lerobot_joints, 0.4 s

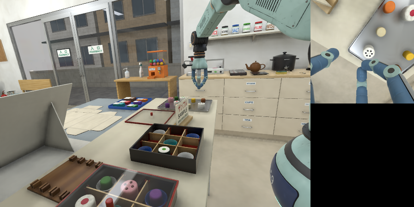R joints 58 47 65 7 65 24, 325 -536 153, -1 2 -100, 9 -100 -2, 29, tips 0 -52 147, 7 3 146, -7 3 146. Torso joints 290. Base. Camera 206 392 320, 38 -88 -27, -92 -38 -7
{"j1.pos": 58.2, "j2.pos": 47.5, "j3.pos": 64.8, "j4.pos": 6.7, "j5.pos": 65.3, "j6.pos": 23.9, "grip.pos": 20, "thumb_x.pos": 0.0, "thumb_y.pos": -52.4, "thumb_z.pos": 146.8, "index_x.pos": 6.9, "index_y.pos": 2.9, "index_z.pos": 146.1, "middle_x.pos": -6.8, "middle_y.pos": 2.8, "middle_z.pos": 145.9, "t1.pos": 289.8, "forward.pos": 0.0, "left.pos": 0.0, "turn_left.pos": 0.0}

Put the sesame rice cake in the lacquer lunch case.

{"j1.pos": 60.4, "j2.pos": 59.6, "j3.pos": 49.6, "j4.pos": 6.6, "j5.pos": 68.0, "j6.pos": 15.3, "grip.pos": 19, "thumb_x.pos": 0.0, "thumb_y.pos": -52.5, "thumb_z.pos": 146.8, "index_x.pos": 5.8, "index_y.pos": 3.0, "index_z.pos": 145.4, "middle_x.pos": -5.0, "middle_y.pos": 2.9, "middle_z.pos": 145.2, "t1.pos": 289.8, "forward.pos": -0.1, "left.pos": -0.2, "turn_left.pos": 0.0}
